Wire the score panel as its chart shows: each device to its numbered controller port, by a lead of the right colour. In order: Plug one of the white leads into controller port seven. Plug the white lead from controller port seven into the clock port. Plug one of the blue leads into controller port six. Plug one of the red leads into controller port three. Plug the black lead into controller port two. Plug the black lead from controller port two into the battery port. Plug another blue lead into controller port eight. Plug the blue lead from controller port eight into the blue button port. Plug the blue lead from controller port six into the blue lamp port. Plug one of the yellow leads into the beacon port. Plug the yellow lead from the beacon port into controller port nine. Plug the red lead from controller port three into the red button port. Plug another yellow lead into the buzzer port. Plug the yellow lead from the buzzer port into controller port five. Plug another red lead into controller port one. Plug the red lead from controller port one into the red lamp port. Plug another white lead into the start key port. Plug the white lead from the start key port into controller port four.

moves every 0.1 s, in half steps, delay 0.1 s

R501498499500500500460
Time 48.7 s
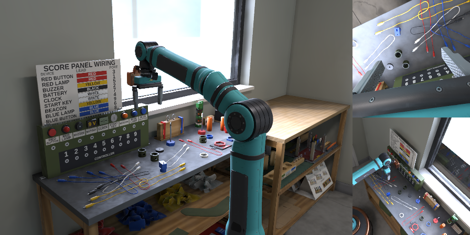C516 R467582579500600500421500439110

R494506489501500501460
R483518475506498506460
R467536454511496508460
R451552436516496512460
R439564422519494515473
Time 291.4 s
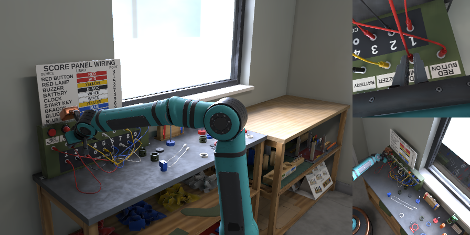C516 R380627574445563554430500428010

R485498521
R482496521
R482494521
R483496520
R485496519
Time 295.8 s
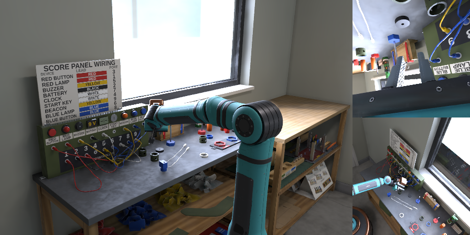C516 R474630629498560580400499497025

R616544610503534500500
R615554606503536500500
R610562602503538497500
R600570589503538497500
R585570574503536497500
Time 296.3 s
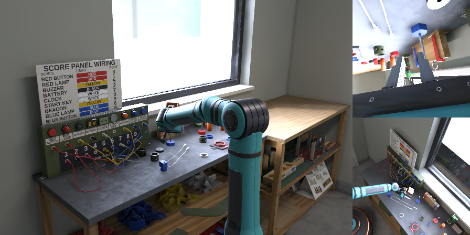C516 R495639649515559579402499519025

R563560553503530497500
R544546535501522499500
R524528518501514499500
hold
R506504503
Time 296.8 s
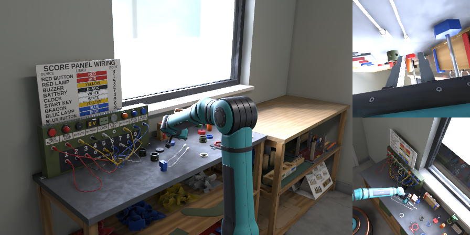C516 R507650660530558576407500537025

hold
hold
hold
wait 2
R497498497
hold
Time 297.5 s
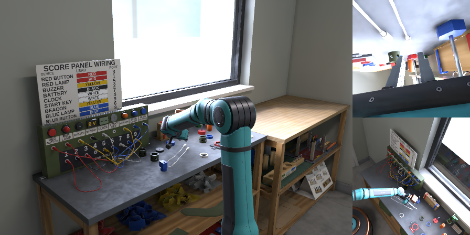C516 R508651660531558576407500538025

hold
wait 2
R506508511
R513520524500502500500
R517540531
R516552529500504500500
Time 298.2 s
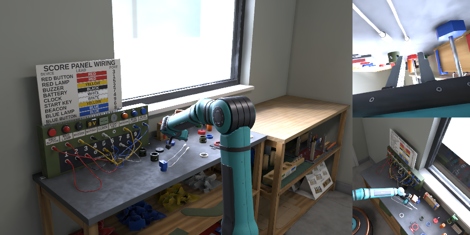C516 R508652662531558576407500538025

R510550518
R506540508
R503526503
hold
hold
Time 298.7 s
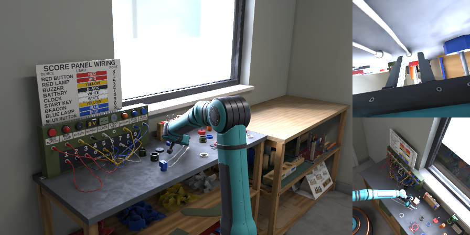C516 R510660665532558575408500539025

R500498497501500501475
hold
hold
hold
hold
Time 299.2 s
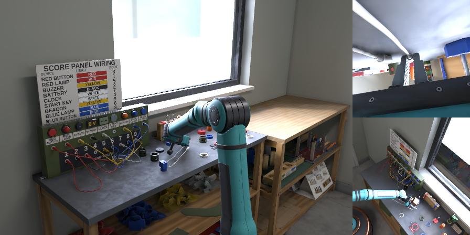C516 R510661665532558575408499539010

hold
R497478486500496500500
R493456473500494500500
R487422451500488500500
R481398434500482500500
R476382421500476500500
R472376414500472500500
